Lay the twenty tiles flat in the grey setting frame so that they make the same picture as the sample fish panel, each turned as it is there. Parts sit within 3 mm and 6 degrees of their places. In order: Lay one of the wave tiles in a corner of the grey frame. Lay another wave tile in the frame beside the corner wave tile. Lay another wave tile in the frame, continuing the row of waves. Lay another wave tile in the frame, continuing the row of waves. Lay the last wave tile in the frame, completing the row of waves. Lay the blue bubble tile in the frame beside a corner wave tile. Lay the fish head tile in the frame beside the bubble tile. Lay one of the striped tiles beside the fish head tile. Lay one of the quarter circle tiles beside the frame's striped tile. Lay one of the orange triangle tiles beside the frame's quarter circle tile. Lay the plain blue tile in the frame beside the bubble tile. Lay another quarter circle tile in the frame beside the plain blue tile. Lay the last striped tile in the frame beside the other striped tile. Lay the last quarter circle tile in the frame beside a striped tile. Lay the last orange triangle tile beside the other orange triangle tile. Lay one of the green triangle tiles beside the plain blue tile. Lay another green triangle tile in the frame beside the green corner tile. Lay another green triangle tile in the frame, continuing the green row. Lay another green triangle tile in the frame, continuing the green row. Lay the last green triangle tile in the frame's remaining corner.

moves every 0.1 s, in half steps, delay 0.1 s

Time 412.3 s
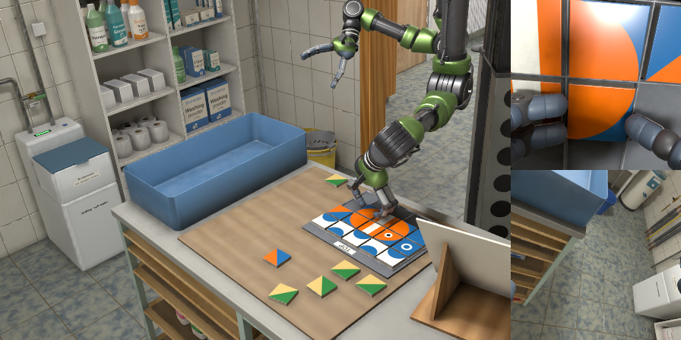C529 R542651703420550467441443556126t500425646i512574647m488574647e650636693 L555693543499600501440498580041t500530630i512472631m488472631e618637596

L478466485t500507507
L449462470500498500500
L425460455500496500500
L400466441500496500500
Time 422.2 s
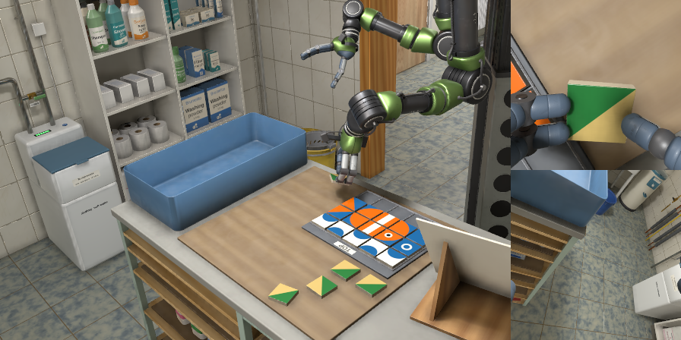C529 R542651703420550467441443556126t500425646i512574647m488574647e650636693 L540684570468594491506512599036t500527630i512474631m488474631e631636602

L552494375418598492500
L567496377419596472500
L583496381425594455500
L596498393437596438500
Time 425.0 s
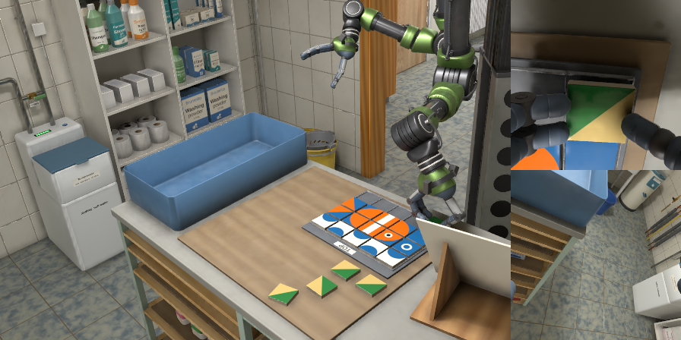C529 R542651703420550467441443556126t500425646i512574647m488574647e650636693 L589691520501600498561498421036t500527630i512474631m488474631e625636607

L502516502
L502514502t500493497m500505498
L500510500
hold
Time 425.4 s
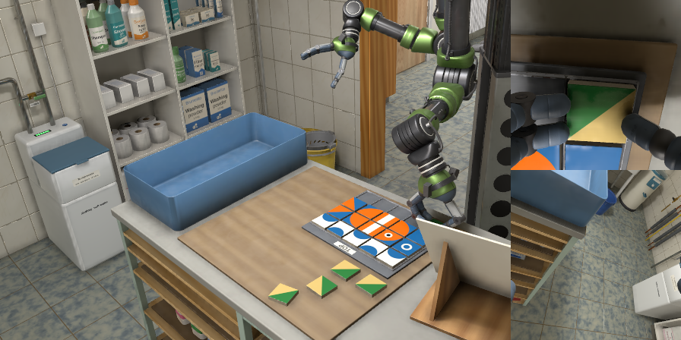C529 R542651703420550467441443556126t500425646i512574647m488574647e650636693 L589693520501600499560499420036t500527630i512474631m488474631e625636607

Lt500492497m500506498
hold
hold
L502498500t500496498i500503499m500503499
L502496502t500501500i500501500m500501500
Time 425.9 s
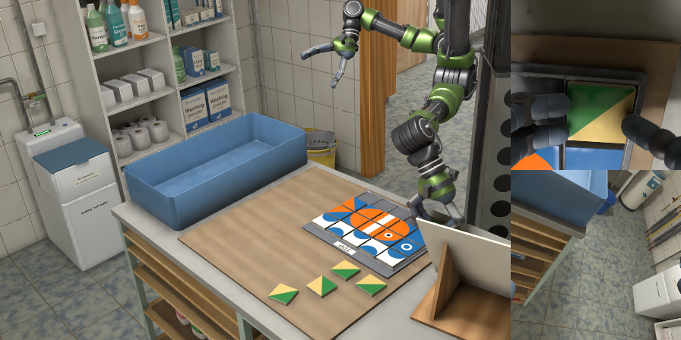C529 R542651703420550467441443556126t500425646i512574647m488574647e650636693 L589694520501600499560499420036t500527630i512474631m488474631e625636607

L502494500t500502500i500498500m500498500
L502492500t500503500i500497500m500497500
L502488500t500506501i500493501m500493501
L498480500t500512509i500488509m500488509
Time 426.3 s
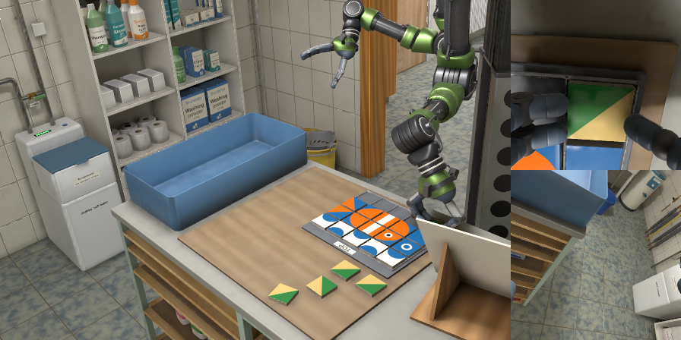C529 R542651703420550467441443556126t500425646i512574647m488574647e650636693 L589693520501600499560499420040t500529630i512472631m488472631e625636607

L485468492500506500500t500510509
L466456484500514500500
L437454468500526500500
L413458457500536500500
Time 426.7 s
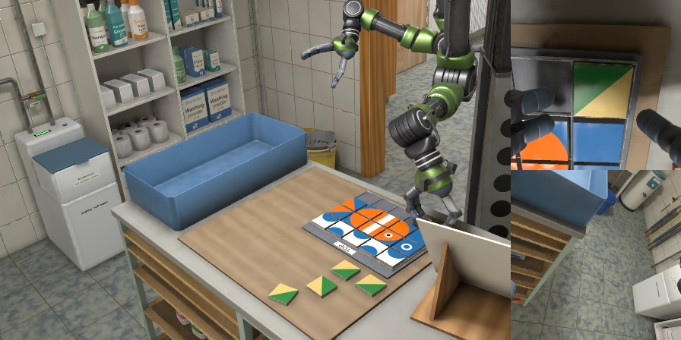C529 R542651703420550467441443556126t500425646i512574647m488574647e650636693 L585688519501600499556499417062t500540638i512461640m488461640e624636605

L390470446500544500500
L378482441500548500500
L371490436500550500500
L371496436500550502500
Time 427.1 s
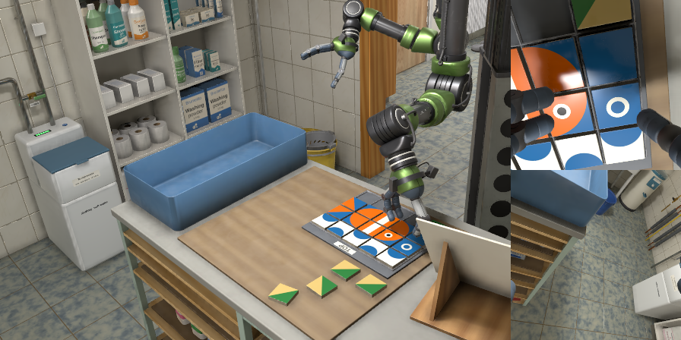C529 R542651703420550467441443556126t500425646i512574647m488574647e650636693 L566683509501600499533498406062t500540639i512461640m488461640e617637594

L371496436500552502500
L371498438500552502500
L371498438500552502500
L371498438500552502500
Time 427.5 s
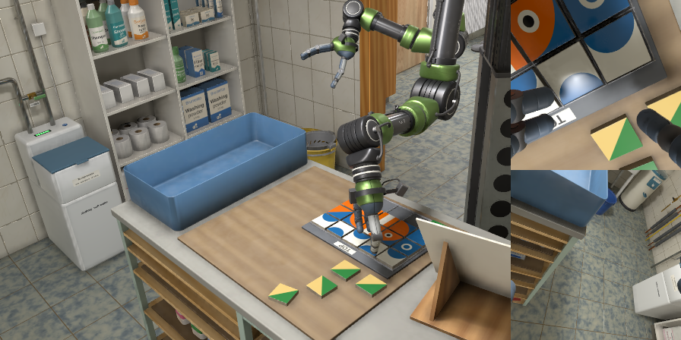C529 R542651703420550467441443556126t500425646i512574647m488574647e650636693 L543683498501600499502499400062t500540639i512461640m488461640e604636580

L373498438498552502500
L373498438498552504500
L373502438500552504500
L375508438500550504500
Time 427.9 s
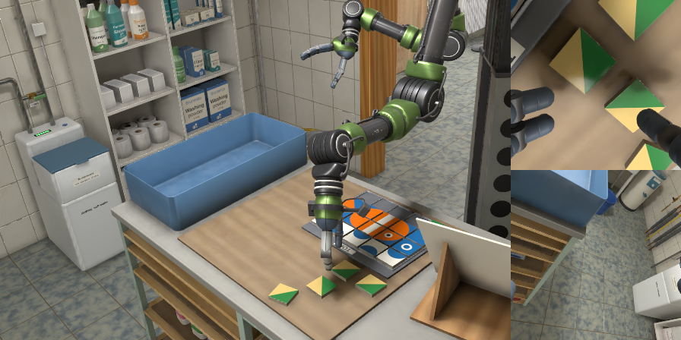C529 R542651703420550467441443556126t500425646i512574647m488574647e650636693 L520683487501600499471499404062t500540639i512461640m488461640e589630567

L384520443500546502500
L401532452500540502500
L428540465500530502500
L453540476500520504500
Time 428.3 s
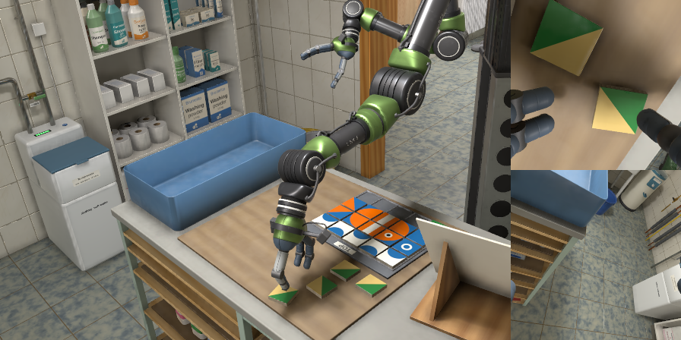C529 R542651703420550467441442556126t500425646i512574647m488574647e650636693 L500687478500600499446500416062t500540639i512461640m488461640e573617553

L479528489
L494514497
L504502500498500502500
hold
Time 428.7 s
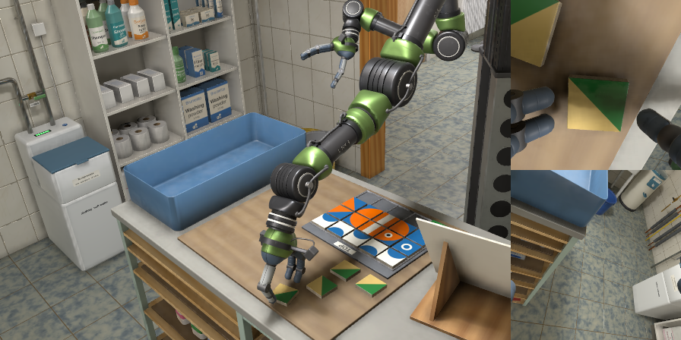C529 R542651703420550467441442556126t500425646i512574647m488574647e650636693 L495692475499600499441499419062t500540639i512461640m488461640e566608546

hold
L502516502t500496494i500504494m500504494
L501530504t500488491i500512491m500512491
L501528504500498500500t500488492i500512492m500512492
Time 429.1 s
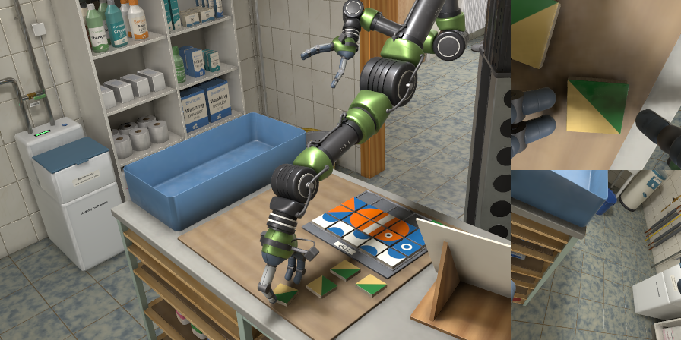C529 R542651703420550467441443556126t500425646i512574647m488574647e650636693 L495693475499600498441498419056t500537636i512464637m488464637e566608546

Lt500489496i500510496m500510496
Lt500495498i500508498m500507498
Li500503498m500503498
L506496503t500497498i500503498m500503498
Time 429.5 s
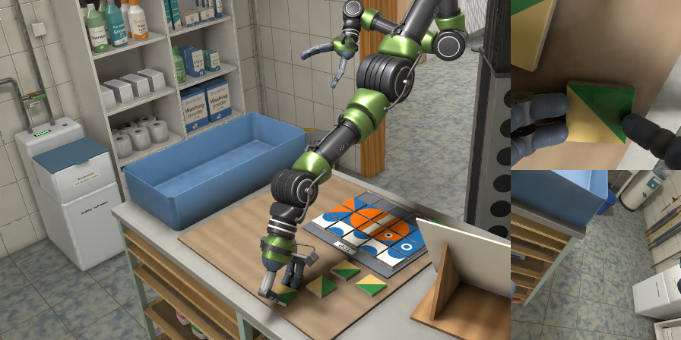C529 R542651703420550467441442556126t500425646i512574647m488574647e650636693 L495696475499600498442498419036t500527630i512474631m488474631e564605545

L504490502t500496498m500501499
L504482502t500494498i500504499m500504499
L504470502t500494498
L517460512500494500500t500493498i500505499m500505499
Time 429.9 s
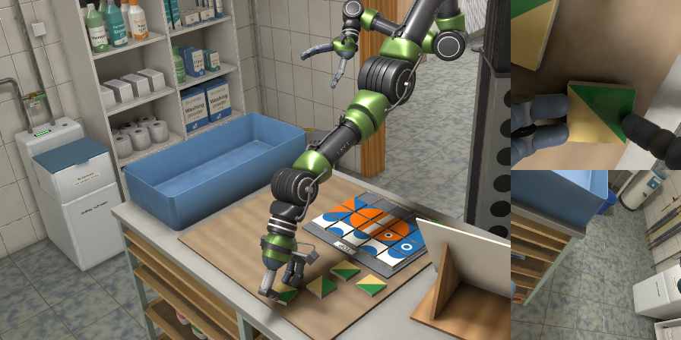C529 R542651702420551467441442556126t500425646i512574647m488574647e650636693 L495694475499600498442498419036t500527629i512474631m488474631e565607545

L534452522500488500500t500493497
L561454542500476500500
L586460555500464500500t500492497i500507498m500507498
L606470569500456500500
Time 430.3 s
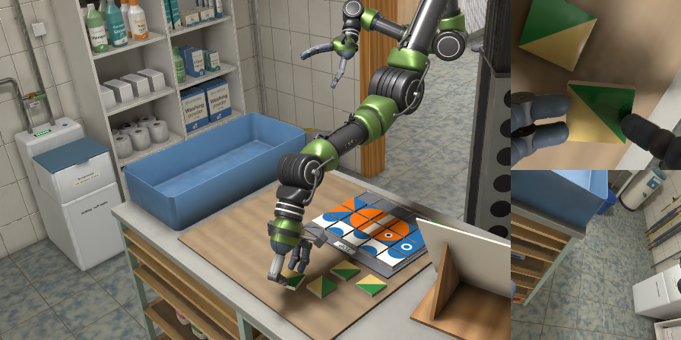C529 R542651703420550467441443556126t500425646i512574647m488574647e650636693 L501687479499600498449498414036t500527629i512474631m488474631e572616552

L618480575500450500500
L621490579500448500500
L621496579502448498500
L621500579502448498500
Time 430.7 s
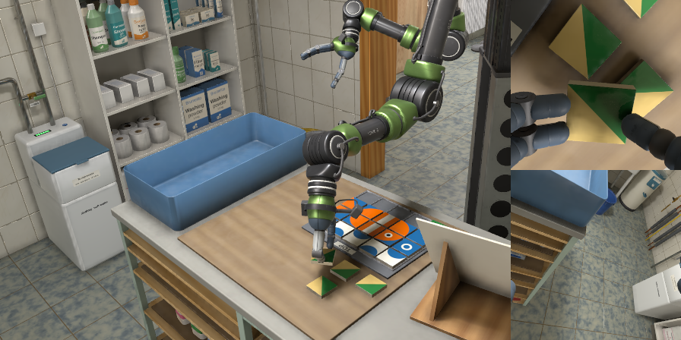C529 R542651703420550467441442556126t500425646i512574647m488574647e650636693 L521684492498600498477497403036t500527630i512474631m488474631e588630567

L621500579502448498500
L623500580500448498500
L623500580500448498500
L623500580500448498500
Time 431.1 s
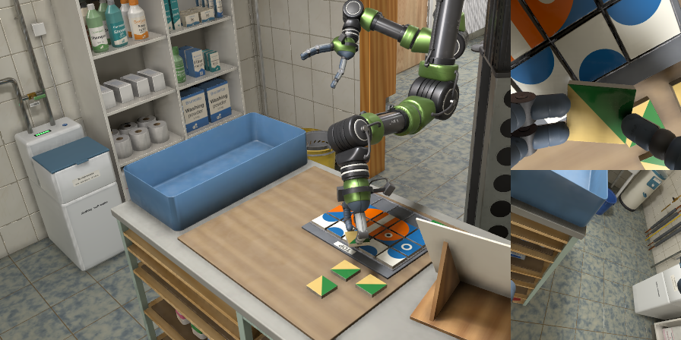C529 R542651703420550467441443556126t500425646i512574647m488574647e650636693 L542684506499600498507498400036t500527630i512474631m488474631e603636581

L621500579500448498500
L621504579502448498500
L620510577502448498500
L610520570502452498500
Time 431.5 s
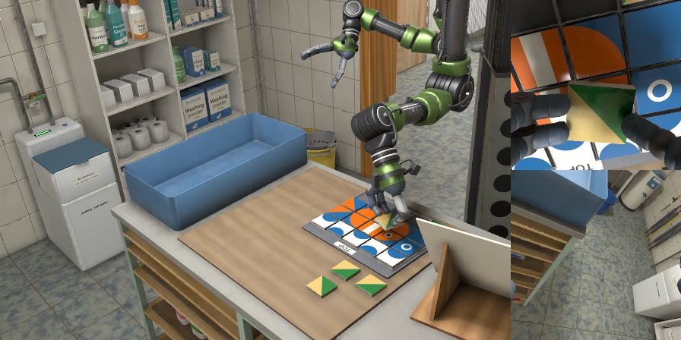C529 R542651703420550467441443556126t500425646i512574647m488574647e650636693 L563684520500600498538498407036t500527630i512474631m488474631e617637594

L597528560500458498500
L573534545500470498500
L549534530500480498500
L526524515
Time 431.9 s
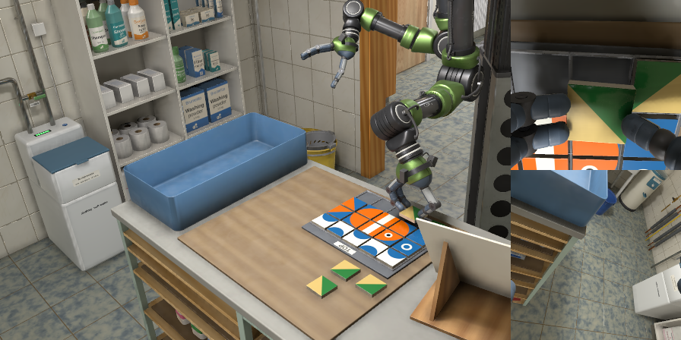C529 R542651703420550467441443556126t500425646i512574647m488574647e650636693 L579689530501600498558498419036t500527630i512474631m488474631e628635605

hold
hold
hold
hold
L500506500500498500500
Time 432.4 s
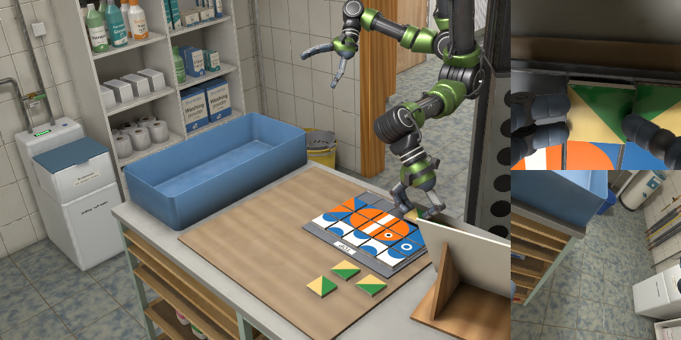C529 R542651703420550467441443556126t500425646i512574647m488574647e650636693 L581691531501600498560498420036t500527630i512474631m488474631e630635607

L500512500
L500516500t500493497i500506498m500506498
L502516500
Li500505498m500505498
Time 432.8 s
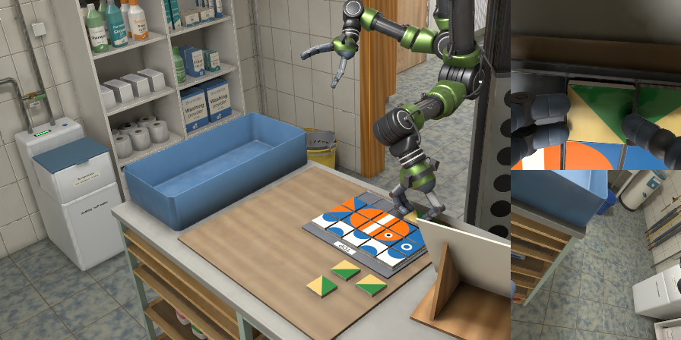C529 R542651703420550467441443556126t500425646i512574647m488574647e650636693 L581693531501600498561498421036t500527630i512474631m488474631e630635607

hold
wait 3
Lt500496499i500503499m500503499
L502496502t500501500i500501500m500501500
L502494502t500502500i500498500m500498500
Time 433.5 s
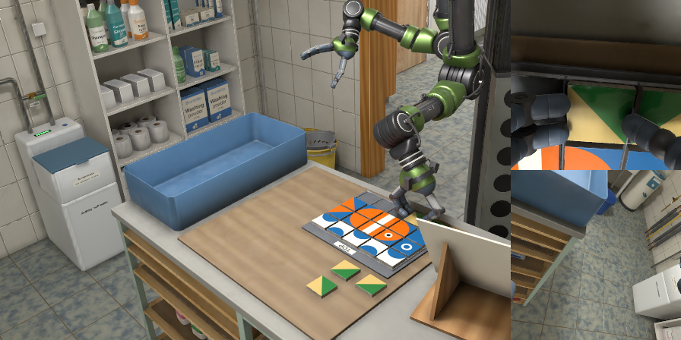C529 R542651703420550467441443556126t500425646i512574647m488574647e650636693 L581694531501600498561498421036t500527630i512474631m488474631e630635607

L502492500t500503500i500497500m500497500
L500488500t500506501i500493501m500493501
L498482498t500512509i500488509m500488509
L490468485t500510509
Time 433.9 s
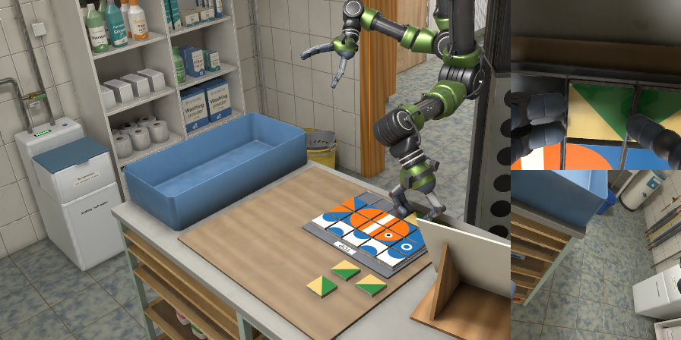C529 R542651703420550467441443556126t500425646i512574647m488574647e650636693 L581693531501600498561498421045t500532631i512470632m488469632e630635607

L480458467
L459456439
L442462416
L426472394
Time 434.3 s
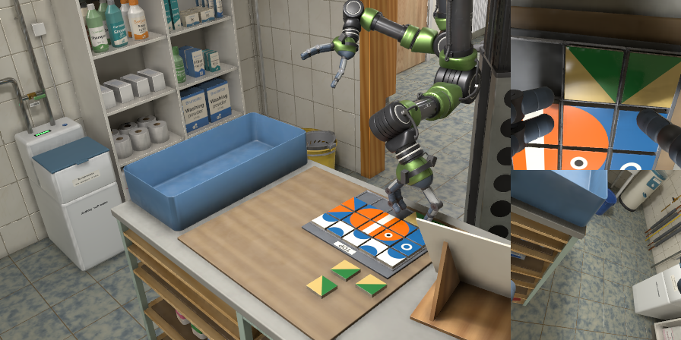C529 R542651703420550467441443556126t500425646i512574647m488574647e650636693 L576686524501600498561498421062t500540639i512461640m488461640e626636603

L419482385500502500500
L416490379
L416496379
L416502379
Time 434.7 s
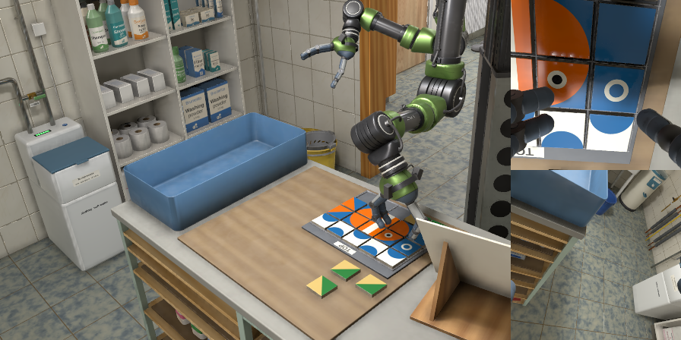C529 R542651703420550467441443556126t500425646i512574647m488574647e650636693 L562683504502600499560498420062t500540639i512461640m488461640e609637586

L420508381
L427518392
L437528408
L454536432
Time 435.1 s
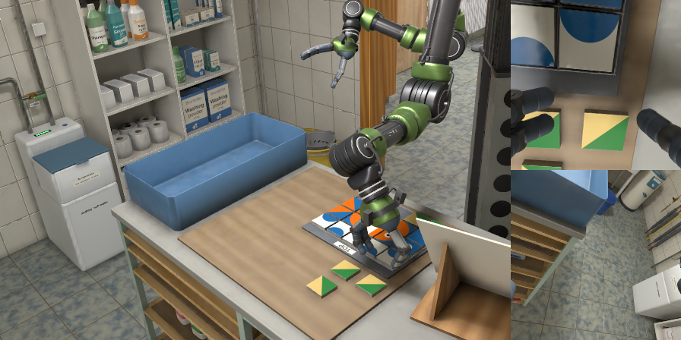C529 R542651703420550467441443556126t500425646i512574647m488574647e650636693 L547686484502600499560498420062t500540639i512461640m488461640e593631566

L469538456498502502500
L487528478
hold
hold
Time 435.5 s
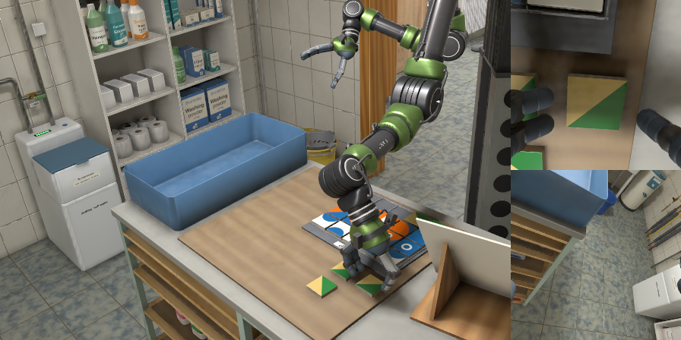C529 R542651703420550467441442556126t500425646i512574647m488574647e650636693 L542692476502600499560498420062t500540639i512461640m488461640e586625557

L502498502
hold
L502500502t500496494i500504494m500504494
L501514504t500488491i500512491m500512491
L501528506t500488492i500512492m500512492
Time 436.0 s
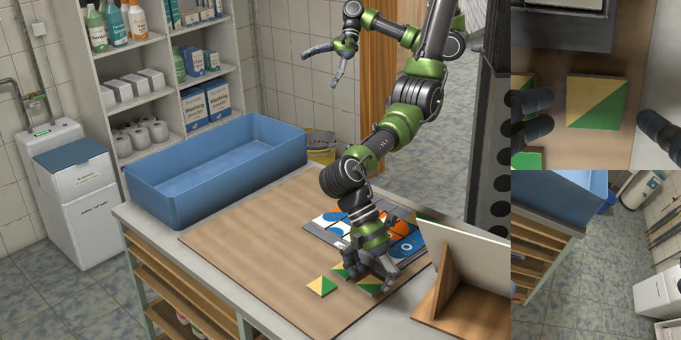C529 R542651703420550467441443556126t500425646i512574647m488574647e650636693 L542692476501600498560498420060t500539638i512462639m488462639e586625557

L501526506t500490495i500510495m500511495
Lt500492498i500508498m500507498
L502502502i500501500m500501500
Lt500497499i500502499m500502499
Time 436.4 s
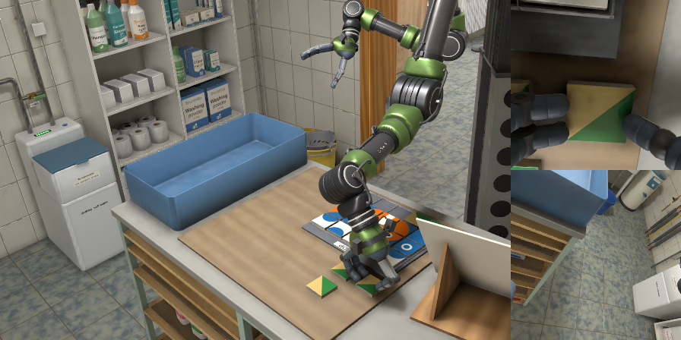C529 R542651703420550467441443556126t500425646i512574647m488574647e650636693 L542696476501600498560498420036t500527630i512474631m488474631e585625557

L502498502t500495497i500504498m500504498
L502492502
L502482502t500494497i500506498m500505498
L504472502500496502500t500493497m500506498
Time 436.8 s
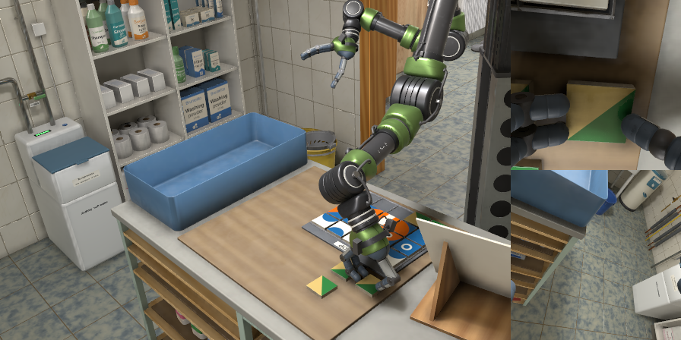C529 R542651703420550467441443556126t500425646i512574647m488574647e650636693 L542696477501600498560498420036t500527629i512474631m488474631e585625557

L510466513500484502500
L517462526498468504500
L523462541491442509500
L526466552481420520500
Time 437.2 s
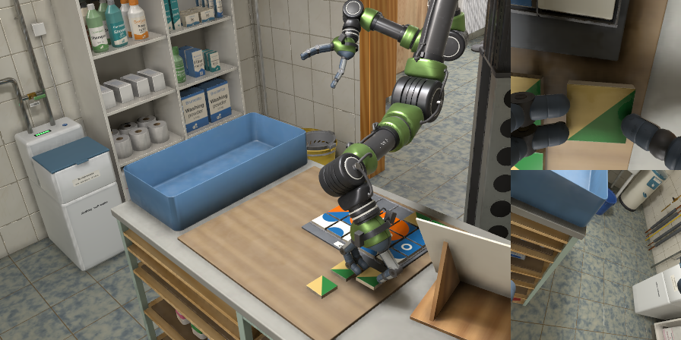C529 R542651703420550467441442556126t500425646i512574647m488574647e650636693 L543691478500600498566498425036t500527629i512474631m488474631e587626558

L529472556474402533500
L531478558470394545500
L533484560473390553500
L534488565481390558500
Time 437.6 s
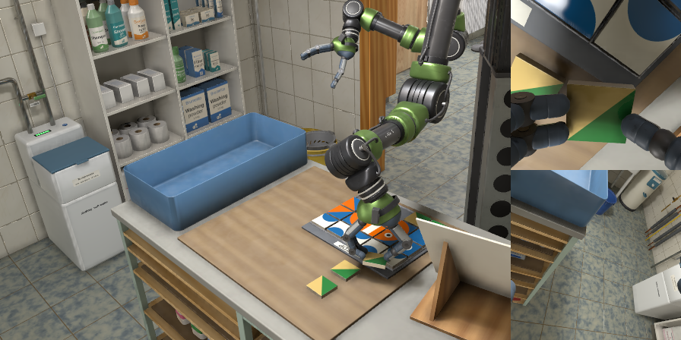C529 R542651703420551467441443556126t500425646i512574647m488574647e650636693 L547686487488597481595506469036t500527629i512474631m488474631e594631568

L536492569492390562500
L538492571502392563500
L541494578514392564500
L542496582524394563500
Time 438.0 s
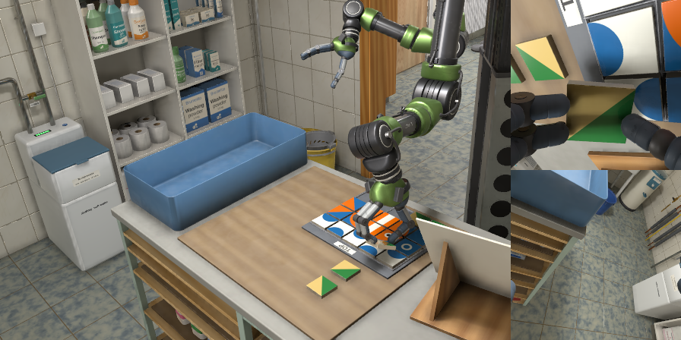C529 R542651703420550467441443556126t500425646i512574647m488574647e650636693 L552684498474588460587539531036t500527629i512474631m488474631e606636581

L544498586535394561500
L546498588541396557500
L545500590550394548500
L547504594556394539500
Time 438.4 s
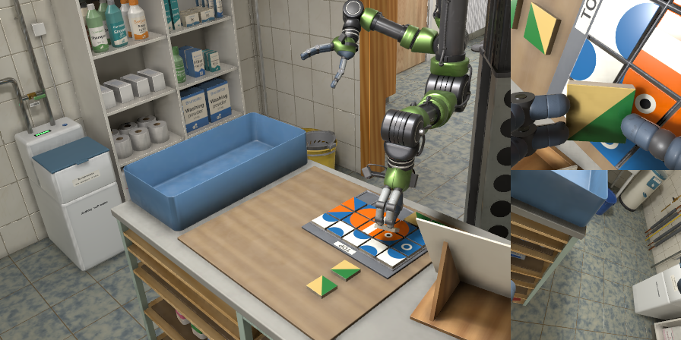C529 R542651703420550467441443556126t500425646i512574647m488574647e650636693 L559683512470585456532552579036t500527629i512474631m488474631e617637595

L545508596564394524500
L545512594567398510500
L540522584567414492500
L536532571561432479500
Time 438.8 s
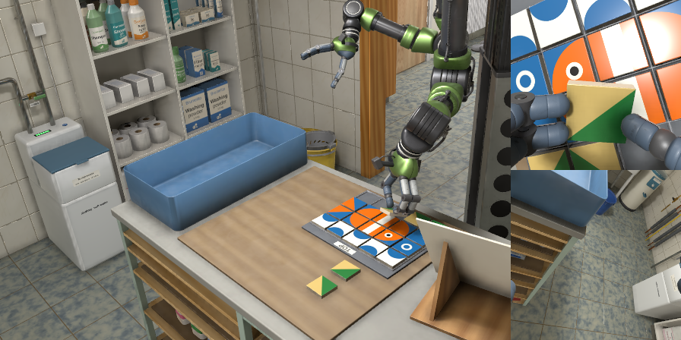C529 R542651703420550467441443556126t500425646i512574647m488574647e650636693 L567685529478593471467521592036t500527629i512474631m488474631e622636606

L526534550549458476500
L518528530535476478500
L510516513520492486500
hold
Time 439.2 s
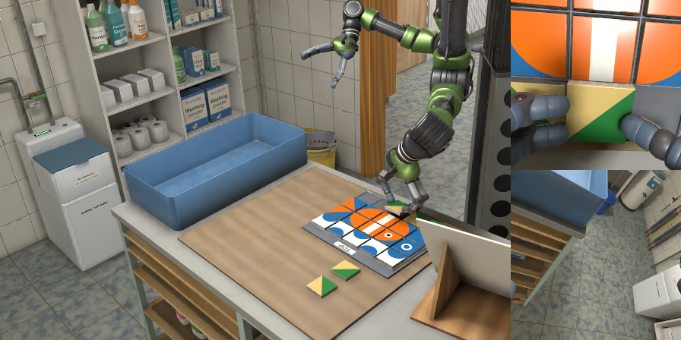C529 R542651703420550467441443556126t500425646i512574647m488574647e650636693 L572690540495600498440499580036t500527629i512474631m488474631e621636605

L504500502
hold
hold
L504506500
